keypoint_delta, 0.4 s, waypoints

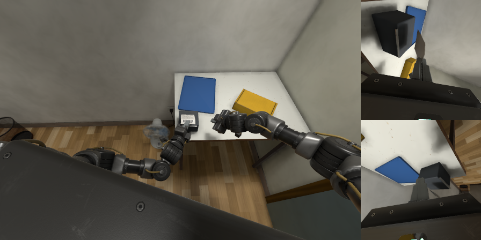R 181 688 459, -29 77 56, -51 38 -78, 0. L 37 665 428, 37 24 90, 1 -97 26, 0. Base. Head 18 56. Camera 825, 0 83 56, 100 0 0

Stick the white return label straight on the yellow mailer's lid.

R500500500502499504498502497 L500500500501505499501496501 B527499478 E499500
